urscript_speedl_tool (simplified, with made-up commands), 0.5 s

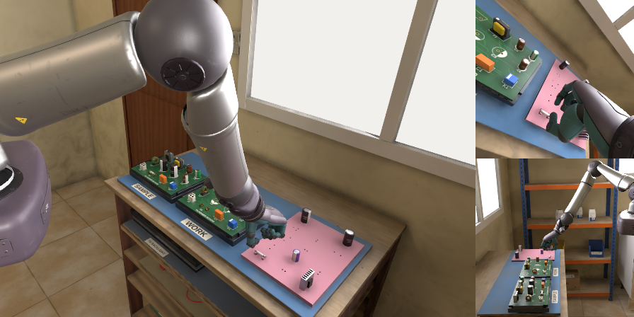R 91 542 621, 4 100 -4, 71 0 70, 7, tips 18 31 106, 18 63 107, 6 43 74, -10 40 66, -22 39 60. Camera 1407, 3 45 89, 100 -6 0

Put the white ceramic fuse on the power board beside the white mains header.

speedl(in_tool([0.000, -0.001, 0.045, 0.01, 0.07, 0.02]), a=5)
rq_move(235)
set_thumb([0.000, 0.000, 0.000])
set_index([0.000, 0.000, 0.000])
set_middle([0.000, 0.000, 0.000])
set_ring([0.000, 0.000, 0.000])
set_little([0.000, 0.000, 0.000])
